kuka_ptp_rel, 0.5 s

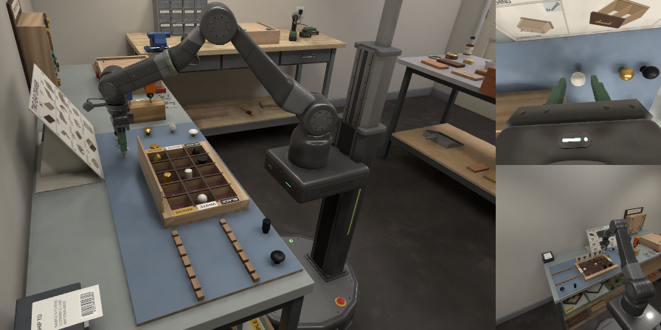R joints 17 57 56 0 67 -16, 661 -248 61, 0 0 -100, -1 -100 0, 48. Torso joints 476. Base. Camera 781 896 660, -40 -75 -52, -90 44 6

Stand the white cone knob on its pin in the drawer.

PTP_REL {A1 0.02, A2 0.99, A3 0.43, A4 0.03, A5 -1.33, A6 -0.03}
GRIP(7.6)
